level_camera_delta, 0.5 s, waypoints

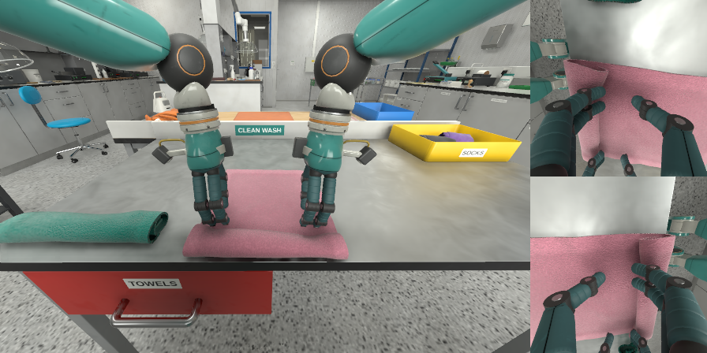R 80 228 267, -10 99 -11, -1 -11 -99, 36, tips 0 -27 145, 12 26 147, -12 26 147. L -83 227 270, 11 99 -12, -2 12 99, 36, tips 0 27 145, 12 -26 147, -12 -26 147. Base. Head 0 30. Camera 1064, 0 50 87, 100 0 0

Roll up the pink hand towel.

R499476502519498500501t500500500i500501500m500500500 L501476500519502500501t500501500i500500500m500500500 B500500500
